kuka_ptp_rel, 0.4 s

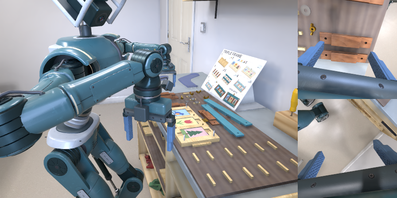R joints 91 86 -75 133 -79 101 -22, 299 -331 194, 0 0 -100, 94 -34 0, 110. L joints 116 100 -117 125 -94 91 -51, 302 424 106, 0 0 -100, -98 -22 0, 99. Torso joints 378. Base. Camera 368 -844 515, -12 92 -36, 99 12 -2

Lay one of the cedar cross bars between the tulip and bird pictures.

R: PTP_REL {A1 -0.05, A2 0.05, A3 -0.04, A4 0.03, A5 -0.06, A6 -0.08, A7 -0.04}
L: PTP_REL {A1 -4.85, A2 -0.48, A3 -4.01, A4 -1.91, A5 -4.24, A6 -7.89, A7 4.74}
